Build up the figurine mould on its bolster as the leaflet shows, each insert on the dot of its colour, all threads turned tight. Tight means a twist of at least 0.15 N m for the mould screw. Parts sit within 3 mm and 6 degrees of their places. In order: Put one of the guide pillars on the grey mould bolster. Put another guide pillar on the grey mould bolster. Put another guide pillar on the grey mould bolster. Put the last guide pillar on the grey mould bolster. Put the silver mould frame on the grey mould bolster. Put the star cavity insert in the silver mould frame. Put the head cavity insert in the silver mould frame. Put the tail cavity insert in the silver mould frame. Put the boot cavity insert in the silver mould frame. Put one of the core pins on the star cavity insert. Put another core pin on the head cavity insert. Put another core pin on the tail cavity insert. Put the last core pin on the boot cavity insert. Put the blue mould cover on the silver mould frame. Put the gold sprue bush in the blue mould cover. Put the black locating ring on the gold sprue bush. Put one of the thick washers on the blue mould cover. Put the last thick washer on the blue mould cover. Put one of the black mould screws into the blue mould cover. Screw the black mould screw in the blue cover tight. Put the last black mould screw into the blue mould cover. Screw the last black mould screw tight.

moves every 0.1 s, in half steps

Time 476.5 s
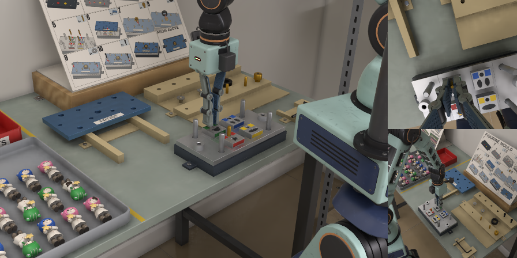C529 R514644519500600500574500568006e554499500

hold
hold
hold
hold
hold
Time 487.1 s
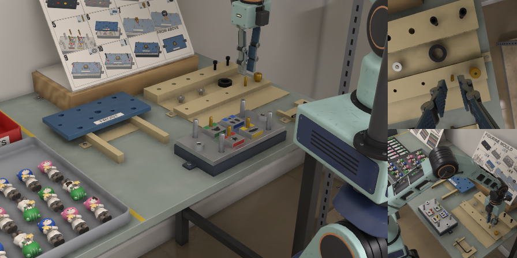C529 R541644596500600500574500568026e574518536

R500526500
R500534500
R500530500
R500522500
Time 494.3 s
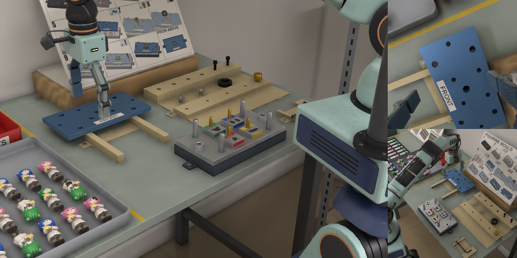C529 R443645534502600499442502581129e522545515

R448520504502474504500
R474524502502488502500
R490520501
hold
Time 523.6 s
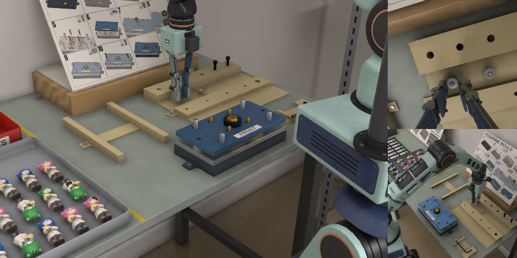C529 R496654573500600500574500567022e548528531

hold
hold
hold
hold
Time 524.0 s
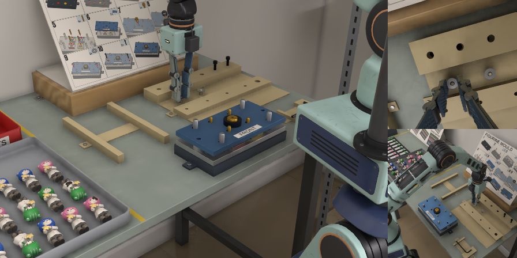C529 R496654573500600500574500567021e548528531

R500480500
R500462496
R504452474
R508454449
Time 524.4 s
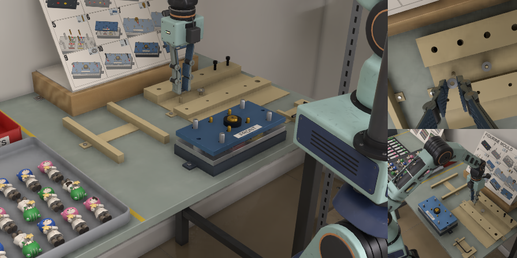C529 R496648571500600500574500567021e550523529

R510462425
R512472409
R512478403
R514478403
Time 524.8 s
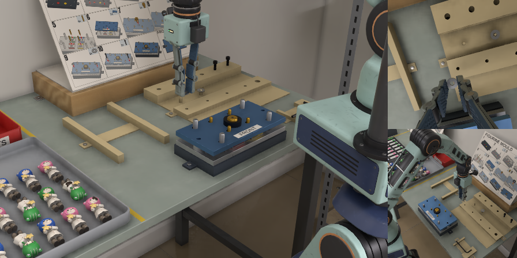C529 R499640550500600501574500568021e553510517

R514478403
R514478405
R514478403
R514478403
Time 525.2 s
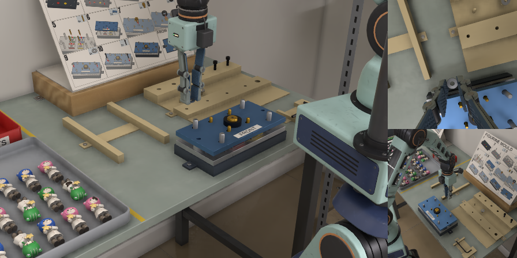C529 R503635529500600501574500568021e556500505

R512478403
R512478403
R514482403
R514492409
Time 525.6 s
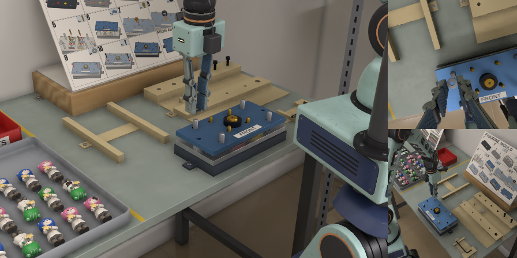C529 R505631510500600501574500568021e559493493

R510518431
R506542456
R502544480
R501532492
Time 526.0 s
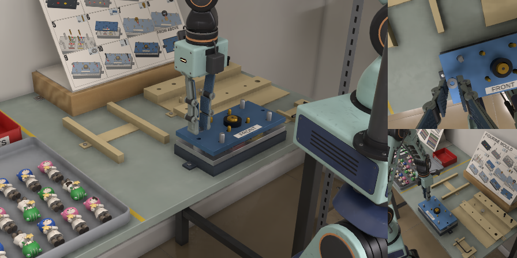C529 R507638499500600500574500568021e555495490

R502514498
R500504502
R500500502
hold
hold
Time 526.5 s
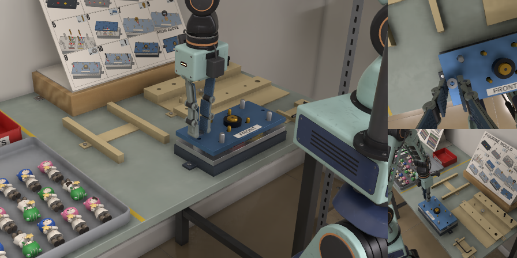C529 R507639499500600500574500568021e554495491

R500508500
R500514500e491508513
R500516500e491508513
R500514500e489508507
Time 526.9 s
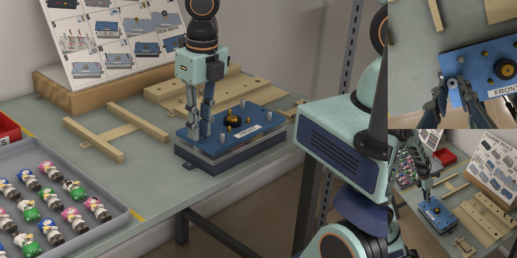C529 R507642499500600500574500568021e552497493

R500510500e494504501
R500504500
hold
hold
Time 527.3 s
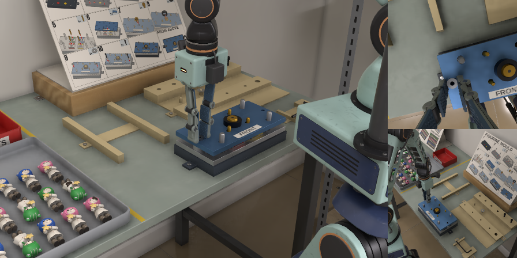C529 R507643499500600500574500568021e551497493

R500504500500498500510
R500504500500498500509
hold
hold
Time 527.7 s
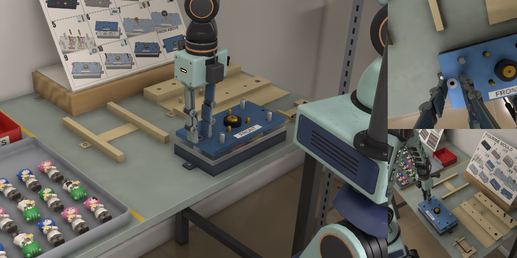C529 R507643499501600500573499568029e551497493

R500498500
R500486500
R501464506500500502506
R500438518
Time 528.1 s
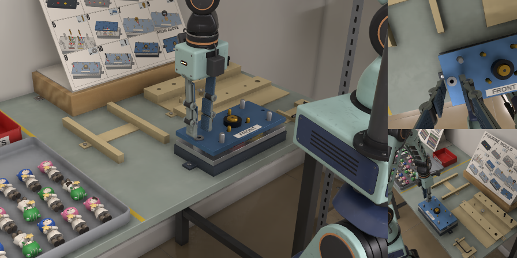C529 R507637500500600500573500568033e555495492

R502442542
R502472574
R502502597
R503516601
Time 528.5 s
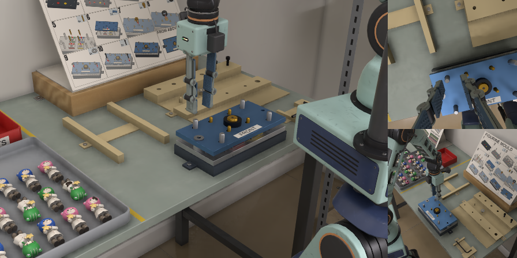C529 R507632517500600500573500568036e560494496

R506518599
R506518599
R503520601
R504520599
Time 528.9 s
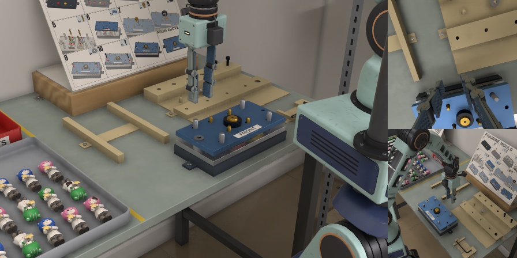C529 R508636536500600499573501568036e559500508

R504520597
R504520599
R503520601
R503518601502502500500
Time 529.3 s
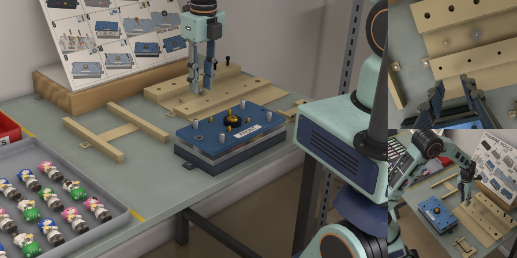C529 R509640557500600499573501568036e559509520

R504518599
R504520599502500500500
R504520591
R503522577
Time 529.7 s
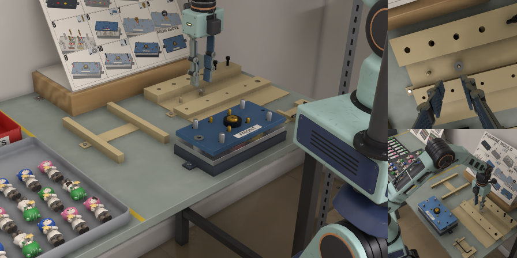C529 R509645581500600499574500568036e558520531

R502522552
R500524526
R499520510
hold
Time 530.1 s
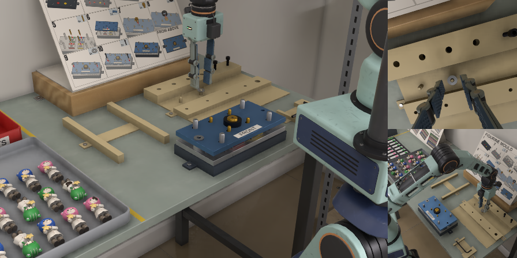C529 R509650586500600499574500568036e558526536

hold
R500500498
hold
R500506500
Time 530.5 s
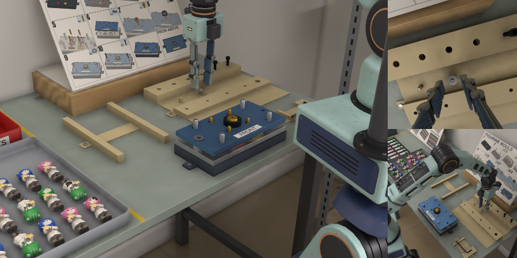C529 R509650586500600500574500568036e557526536

R500518500
R500524500
R500518500
R500508500
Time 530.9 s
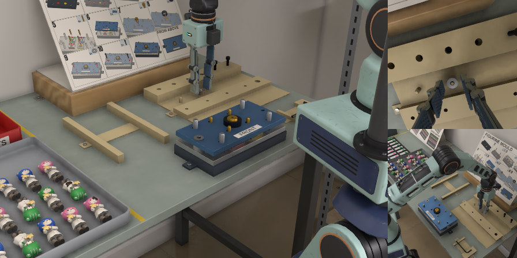C529 R509654586500600500574500568036e557528537

hold
hold
R500500500500500500464
hold
hold
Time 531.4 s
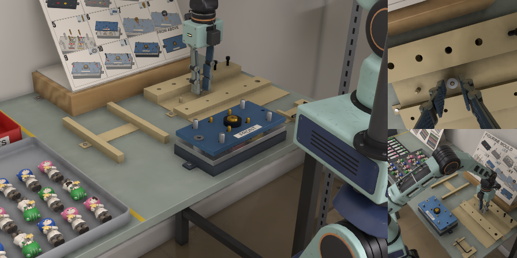C529 R509654586500600500574500568023e557528537

hold
hold
hold
hold
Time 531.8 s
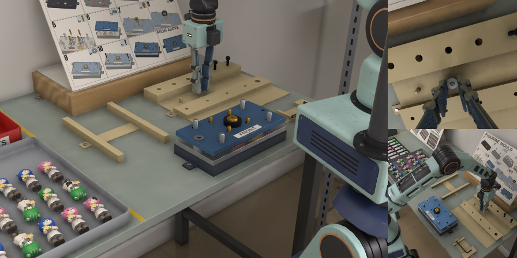C529 R509654586500600500574500568021e557528537

hold
R500482500
R502462496
R514450479
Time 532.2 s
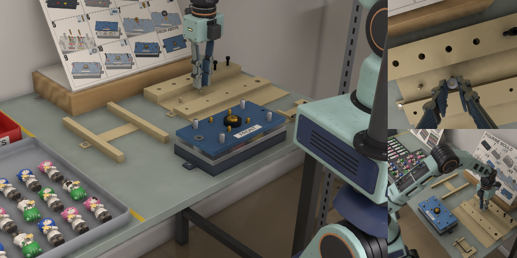C529 R510649585500600500574500568021e557526535

R528450458
R543460439
R552470428
R555474422
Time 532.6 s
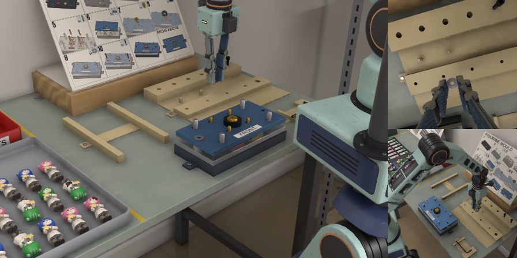C529 R518641574499600501574500568021e564512527

R555474420
R555474422
R555474422
R555474420
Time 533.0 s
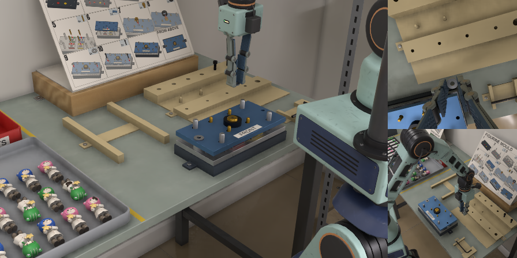C529 R530635556499600501573500568021e571499515

R555474422
R555480422
R550490426
R539516445
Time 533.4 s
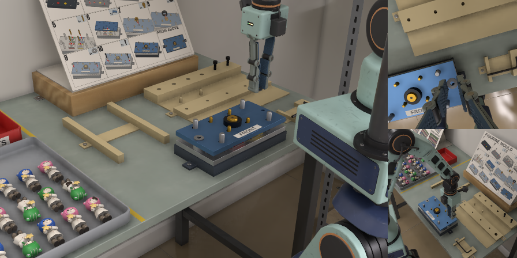C529 R542631539499600501573500568021e579490501

R525540466
R511542485
R503530494
R500514498
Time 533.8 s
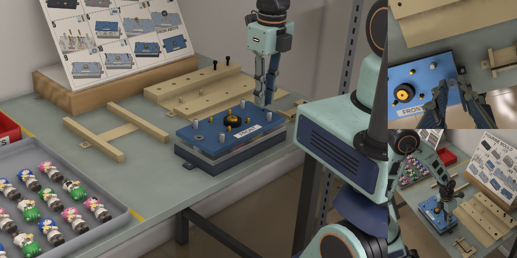C529 R546639535500600500573500568021e576492504

hold
hold
R500508500
R500516500e498508518
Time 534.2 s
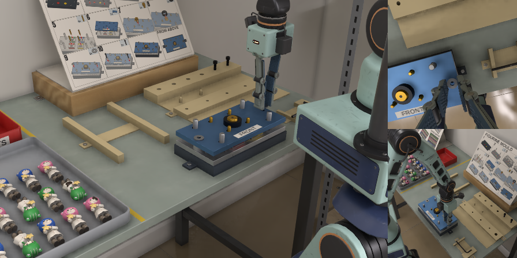C529 R546641535500600500574500568021e576493505

R500518500
R500514500
hold
R500504500
R500504500
hold
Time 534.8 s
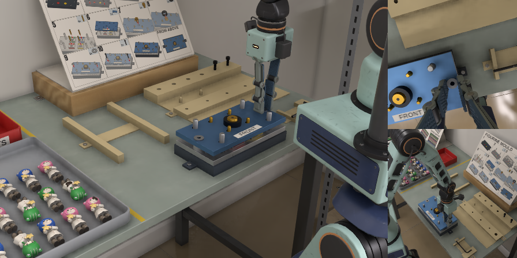C529 R546643535500600500573500568021e575494508

R500504500500500500510
R500504500500500500509
hold
hold
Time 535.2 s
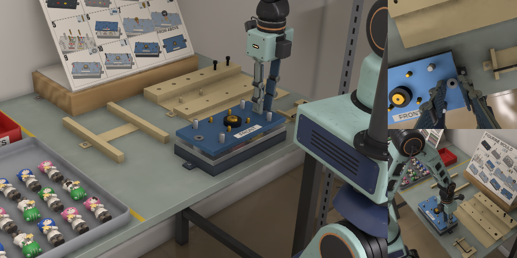C529 R546643535500600500573500568029e575494508

R500502500
R500492500
R498478502
R494458520
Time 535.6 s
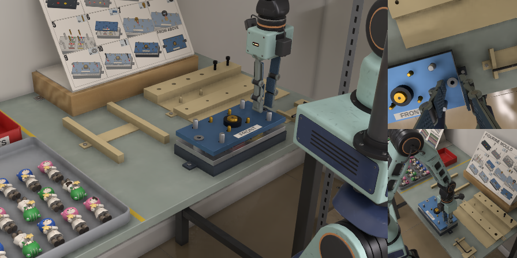C529 R546641535500600500573500568030e576493507

R486446545
R478464574
R472492596
R469506606
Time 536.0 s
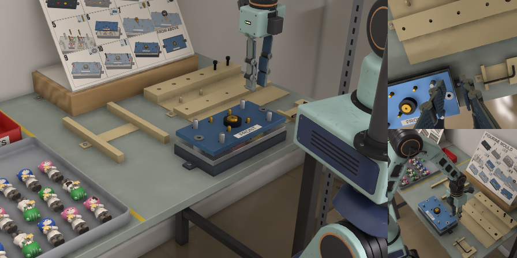C529 R542633546500600500573500568030e578494510

R469508606
R469506604
R469506606
R471506606
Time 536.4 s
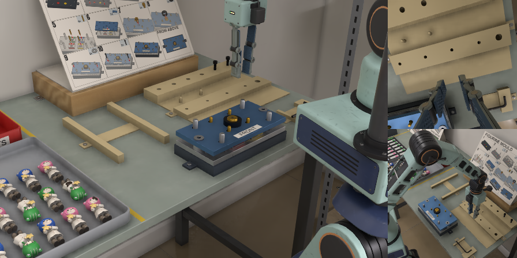C529 R534635573500600499573501568030e574505523

R471506604
R469504604
R467504604
R467506604
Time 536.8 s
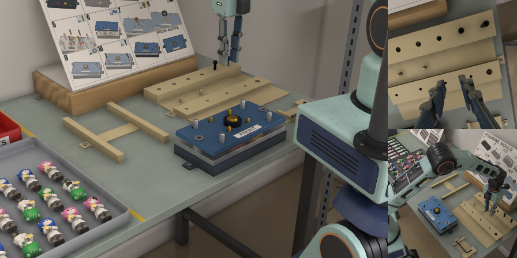C529 R527635595500600499574501568030e570519536

R469506602
R472508594
R475510576504500500500
R484518549
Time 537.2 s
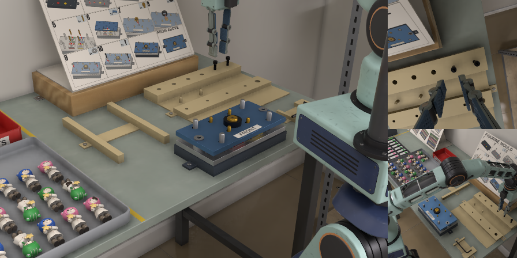C529 R521637615500600499574501568030e564538545

R492522521
R497516508
hold
hold
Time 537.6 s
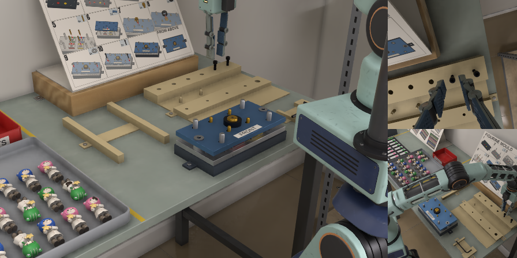C529 R520641618500600500574500568030e563542547

hold
R500514500
R500528500
R500526498
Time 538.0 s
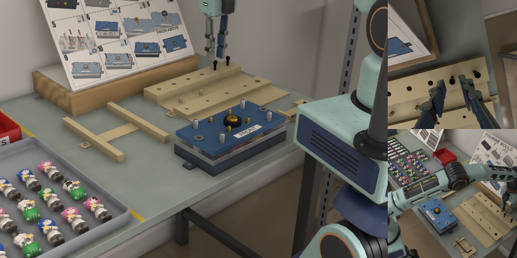C529 R520643618500600500574500568030e563544547

R500514498
hold
hold
R500500502500500500470
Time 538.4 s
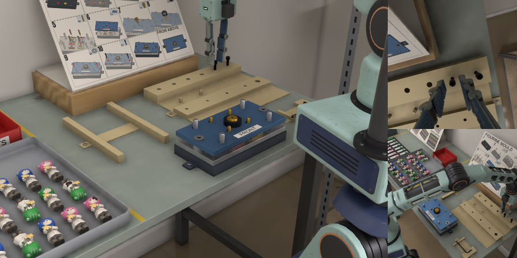C529 R520645618500600500574500568030e563544547

hold
hold
hold
hold
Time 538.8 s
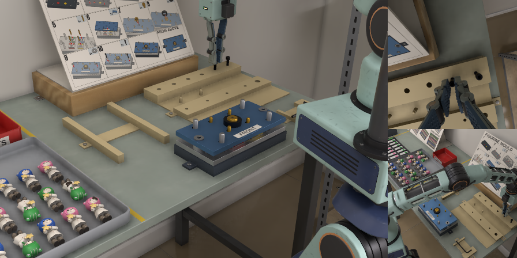C529 R520645618500600500574500568011e562545547

hold
hold
hold
R500482500
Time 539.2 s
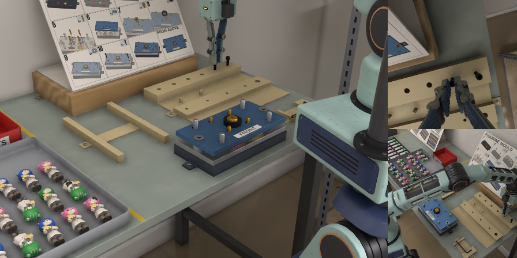C529 R520645618500600500574500568010e562545547

R500464500
R500450498
R501446494500498500500
R498448474500482500500
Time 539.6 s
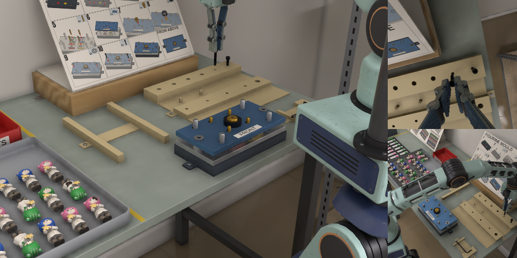C529 R520636618500600500573500568010e563539545

R494456447498462500500
R491472419498444498500
R487484398498432498500e527426462
R487490391500428500500e529430460
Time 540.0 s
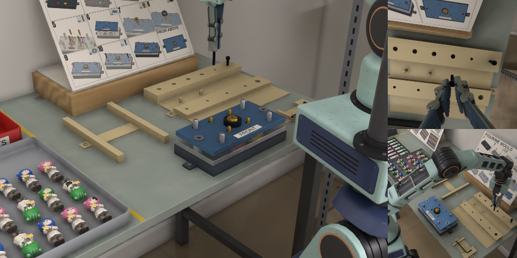C529 R518629598500600501535499594010e568523538

R487490391498426500500
R487490391498426500500
R487490393498426498500
R487490393498426498500
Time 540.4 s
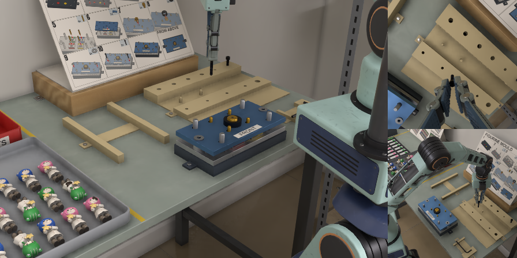C529 R516627578500600501486499599010e573510529

R487490391496426500500
R487490393498426500500
R487490391498426500500
R485490390498426498500
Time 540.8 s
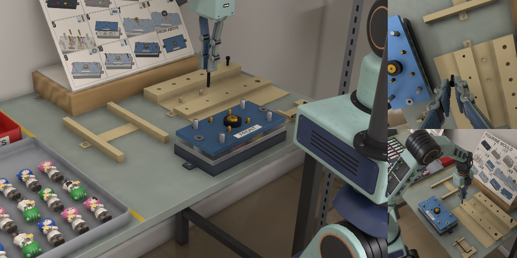C529 R513624551500600501430499571010e576502520

R485490392498428500500
R487490393498426500500
R487490391498426500500
R487490393498428500500
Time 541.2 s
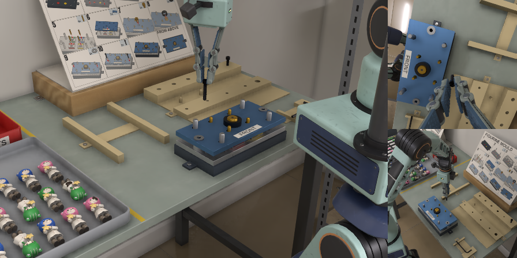C529 R510622527500600501403500522010e577497513

R487490393498426500500e501490484
R487490396498428500500e499494490
R488494403498434500500e493496491
R489508419498446500500e484504501
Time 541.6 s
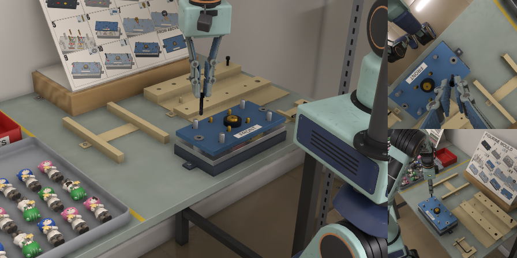C529 R508621505500600501404500470010e576495509

R493524441498460500500
R497532470498480500500
R499530488498492500500
R498516498
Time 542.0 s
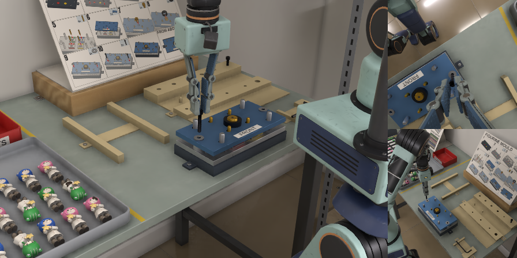C529 R507627499500600499410500457010e571497511

hold
hold
R500508502
R500516504
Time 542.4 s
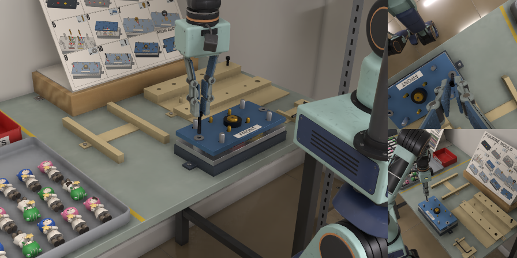C529 R507628499500600500410500457010e570498512

R500520502
R500520500
R500526500
R500532500
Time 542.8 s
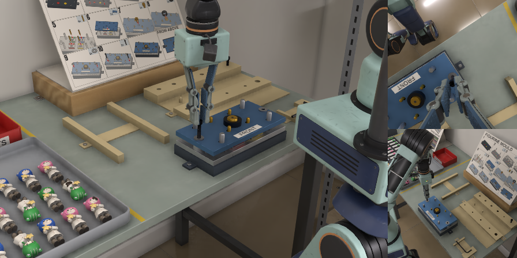C529 R507634499500600500410500457010e567500514

R500534500
R500530500
R500524500
R500516500
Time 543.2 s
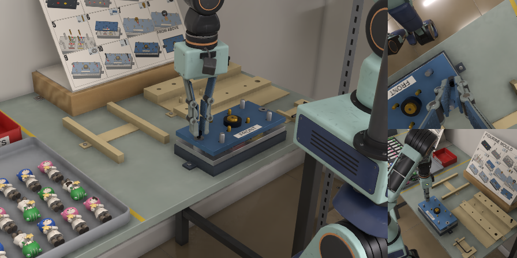C529 R507640499501600499410500457010e563503516

R502508500502500500500
hold
hold
R500502502500546500500
